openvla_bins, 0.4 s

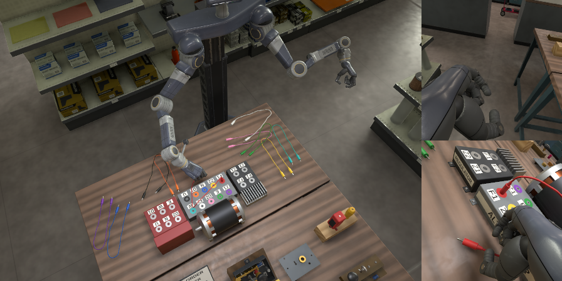R -68 181 1721, 11 44 89, 89 35 -28, 12, tips 18 28 106, 17 66 108, 6 43 74, -10 40 66, -21 39 60. L 738 -302 1791, -37 87 34, -80 -48 36, 14, tips 17 -26 106, 17 -68 108, 6 -44 74, -10 -40 66, -21 -39 59. Base. Camera 1587, -5 -54 -84

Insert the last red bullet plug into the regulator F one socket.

133 134 154 134 132 128 25 128 126 129 128 129 129 128 128 128 128 128 128 128 128 128 128 128 128 128 128 128 39 128 128 128 128 128 128 128 128 128 128 128 128 128 128 128 128 128 128
